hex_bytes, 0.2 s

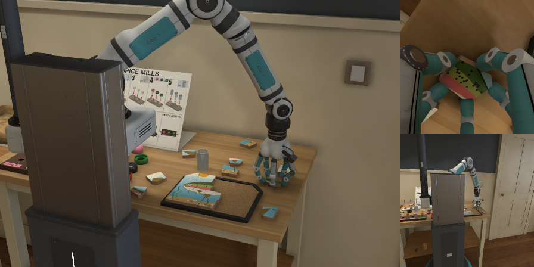R 238 764 1393, -1 100 0, -85 -1 53, 52, tips 0 -34 147, 29 -9 147, 20 29 147, -20 27 146, -30 -10 147. Base. Camera 781, 0 40 92, 100 1 0

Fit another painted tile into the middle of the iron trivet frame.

800800800800800800B068008037F67E78037F07F37F37F88087FA7F680E8087EE800800800
